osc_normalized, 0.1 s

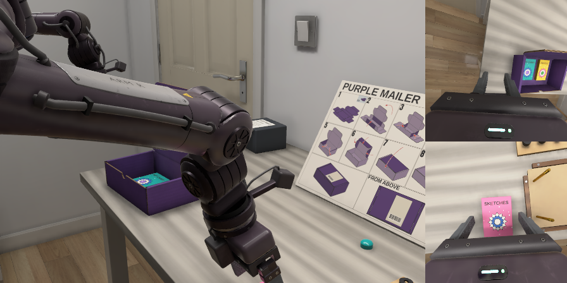R 319 -458 877, 33 -8 -94, -23 -97 0, 100. L 471 217 961, 18 -27 -95, -9 -96 26, 36. Base. Camera -92 -834 1269, 63 72 -30, 75 -66 -2

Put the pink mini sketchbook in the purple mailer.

[-0.001, 0.001, -0.028, 0.001, 0.000, -0.006, -0.81, 0.000, 0.000, 0.000, 0.000, 0.000, 0.000, 0.35, 0.000, 0.000, 0.000]
